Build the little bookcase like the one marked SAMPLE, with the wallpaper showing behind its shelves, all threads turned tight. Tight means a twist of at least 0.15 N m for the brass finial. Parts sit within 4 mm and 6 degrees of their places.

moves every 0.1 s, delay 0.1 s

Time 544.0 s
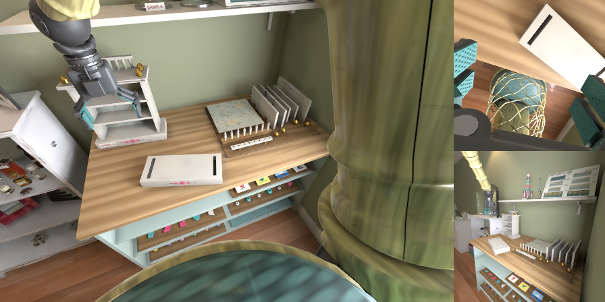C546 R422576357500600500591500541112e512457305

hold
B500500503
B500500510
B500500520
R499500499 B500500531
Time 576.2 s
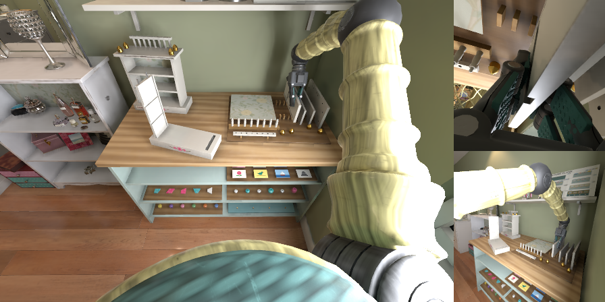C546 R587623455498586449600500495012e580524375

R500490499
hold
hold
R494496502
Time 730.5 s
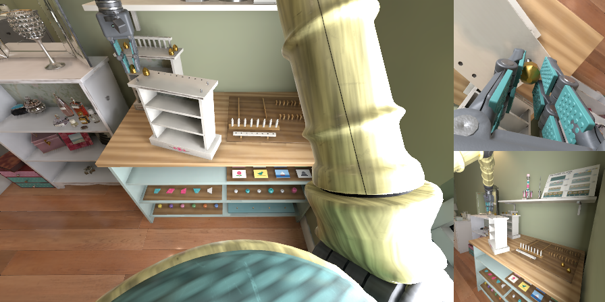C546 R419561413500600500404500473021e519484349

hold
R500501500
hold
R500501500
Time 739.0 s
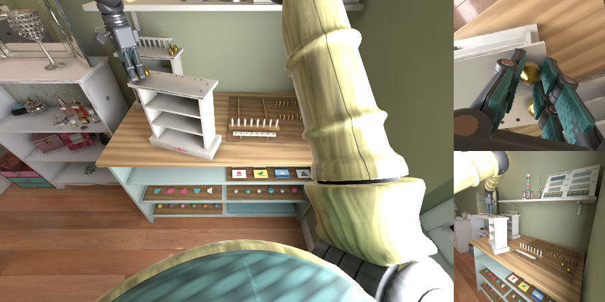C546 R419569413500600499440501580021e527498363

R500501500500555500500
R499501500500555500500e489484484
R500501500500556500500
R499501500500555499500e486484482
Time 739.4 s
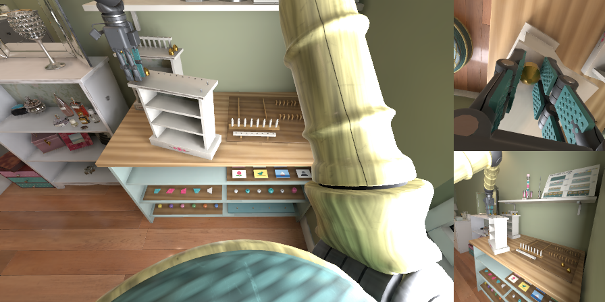C546 R419569413500600500519500598021e523491357

R499501500500555499500
R499501500501555499500
R500501500501556499500e483486479
R500501500501555499500
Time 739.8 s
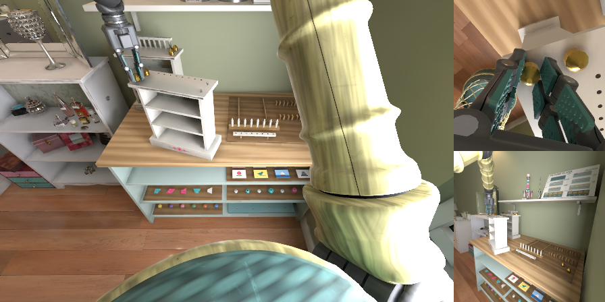C546 R419569413500600500586500552021e515484348

R500502500500555500500
R500502500500555500500
R500502500500555499500e477492478
R500502500501555499500
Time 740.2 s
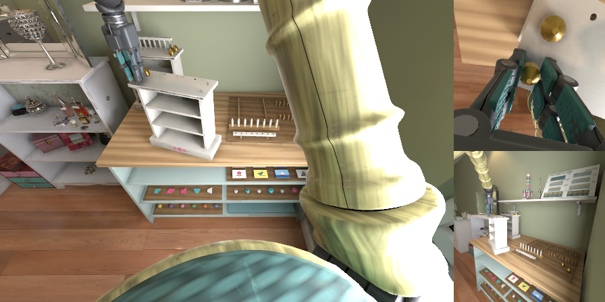C546 R419569413500600500596500471021e507479338

R500502500501555499500
R500502500500555499500e474497478
R500502500500555499500
R501503500500555499500
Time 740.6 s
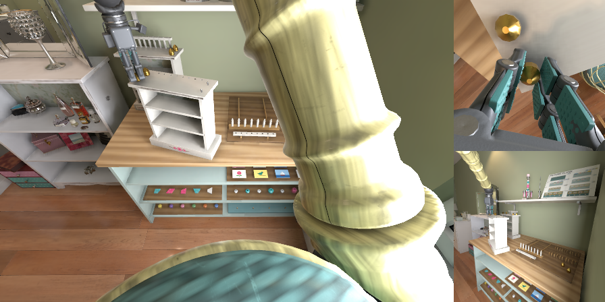C546 R419568413500600500552500415021e496476329

R500503500501552499500e475501479
R500503500501549499500
R501503500500539499500e490501492
R500503500500525499500e500500500
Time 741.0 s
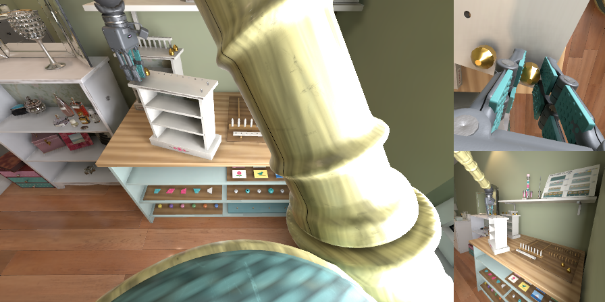C546 R419568413500600500466500406021e485476320

R501503500500513500500
R501503500500505500500
hold
hold
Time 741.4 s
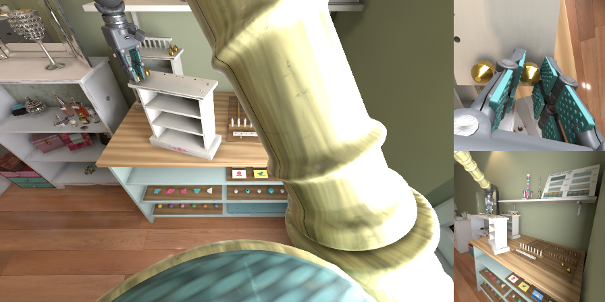C546 R419569413500600500444500417021e485476319

R500502499500492500512
R500502499500483499500
R500502500500467500500
R500500500500452500500e525499521
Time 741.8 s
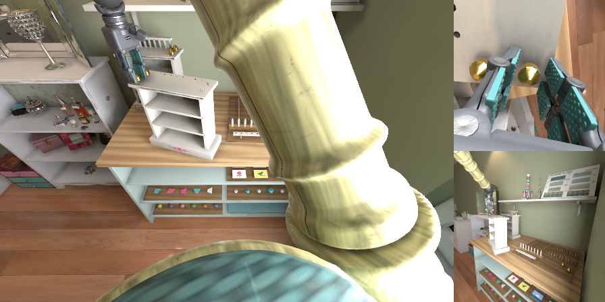C546 R419569413500600500450500413033e486476320

R501499500500446500500
R500499500499445500500
R499499499499445500500
R499499499499445501500e528506525
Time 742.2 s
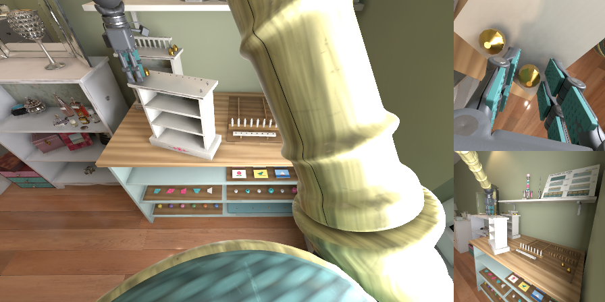C546 R419569413501600500528500404033e497476329

R500500500499445501500
R501500501500444500500
R499500500500445500500e523510524
R499499498499445500500
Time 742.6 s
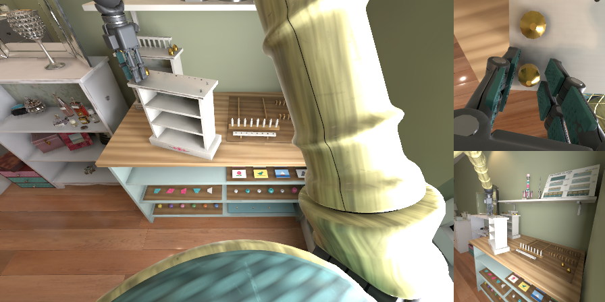C546 R419569413501600500590499456033e507479339

R501499500499445500500
R500500500500445500500e519516522
R499500499500445500500
R500500500499445500500
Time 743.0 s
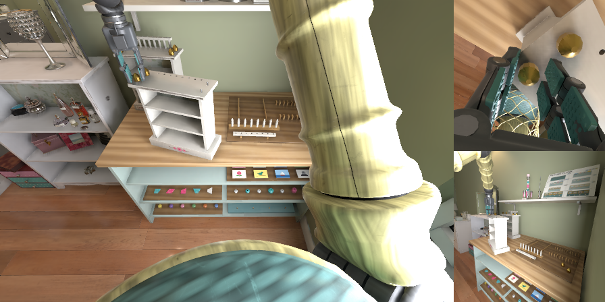C546 R419569413501600500593499537033e517485349

R500500500499445500500
R500500500499445501500e515518520
R500500499499444500500
R500500500500445500500e512518517
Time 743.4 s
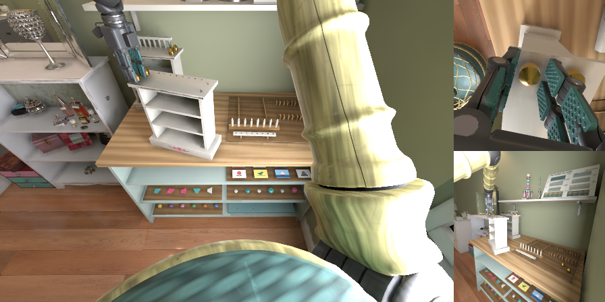C546 R419569413501600500535500594033e523492357

R499500500500445500500
R499499500500445500500
R500500500500445500500e509518514
R500500499499445500500
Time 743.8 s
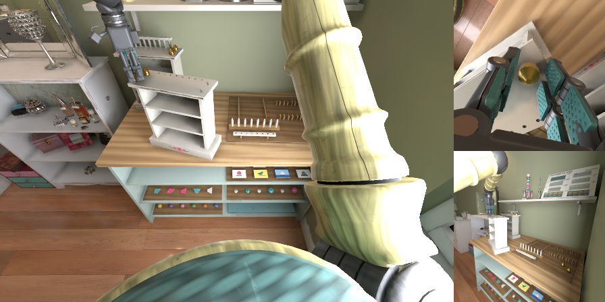C546 R419569413501600500463500593033e527499364

R500500500499445500500
R500500500500447500500e506516511
R500500499500447500500
R500500500500449500484e504516510
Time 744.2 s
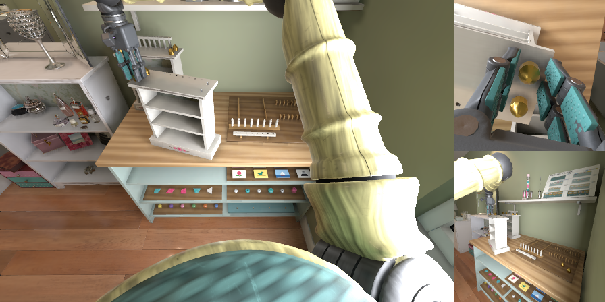C546 R419569413501600500404501527033e530506369

R500500500500467500500
R500500499500490500500
R500499499500517500500
R500499499500539500500e497489494
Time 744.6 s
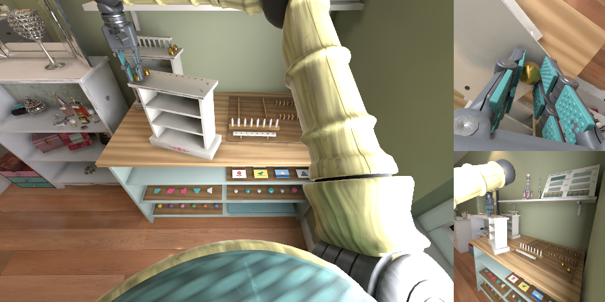C546 R419569413501600500402501478021e531511372

R500500499500550500495
R499500499500553500500
R499500499500554500500e495485489
R499500500500554500500
